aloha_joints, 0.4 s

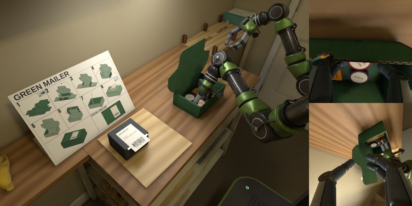R joints 18 7 127 21 -82 -144, 558 -240 228, 34 57 -74, -86 52 0, 27, tips 0 -23 145, 12 22 146, -12 21 146. L joints -32 17 85 -40 -113 -71, 526 19 21, 11 -4 -99, 7 100 -3, 52, tips 0 34 145, 12 -34 147, -12 -35 147. Torso joints 662. Base. Camera 191 731 720, 49 -55 -68, -74 -67 1
[-0.567, 0.303, 1.490, -0.691, -1.964, -1.247, 0.41, 0.000, 0.034, 0.145, 0.012, -0.034, 0.147, -0.012, -0.035, 0.147, 0.314, 0.117, 2.216, 0.366, -1.426, -2.513, 0.21, 0.000, -0.023, 0.145, 0.012, 0.022, 0.146, -0.012, 0.021, 0.146, 0.662, 0.000, 0.000, 0.000]

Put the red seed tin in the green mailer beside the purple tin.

[-0.566, 0.302, 1.492, -0.689, -1.964, -1.247, 0.49, 0.000, 0.040, 0.145, 0.012, -0.040, 0.147, -0.012, -0.041, 0.147, 0.315, 0.117, 2.216, 0.367, -1.426, -2.513, 0.21, 0.000, -0.023, 0.145, 0.012, 0.022, 0.146, -0.012, 0.021, 0.146, 0.662, 0.000, 0.000, 0.000]
